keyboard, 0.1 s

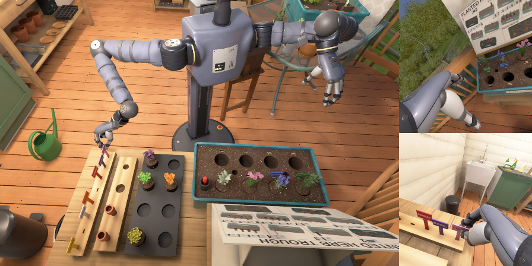R -396 802 478, -14 89 -43, -99 -11 10, 0, tips 15 40 124, 24 53 125, 6 53 125, -10 40 63, -21 39 57. L 440 507 548, 0 100 0, -41 0 91, 96, tips 15 12 123, 21 -106 124, 4 -106 125, -13 -107 122, -28 -104 102. Base. Camera 1699, 3 82 57, 100 -4 0

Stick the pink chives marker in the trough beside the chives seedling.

R> r4 little 1 1 -2
